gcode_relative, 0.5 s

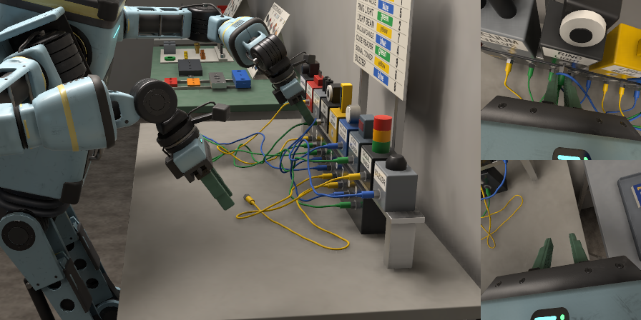R 343 -519 192, 56 0 -83, 1 -100 1, 33. L 602 105 144, 52 -1 -85, 2 -100 2, 13. Base. Camera 276 -1615 649, 8 94 -33, 100 -8 0

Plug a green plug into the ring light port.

T2 G91 G1 X8.4 Y0.5 Z0.4 A0.0 B0.0 C0.0 S0.0
M100 (base) -0.4 -0.1 0.0
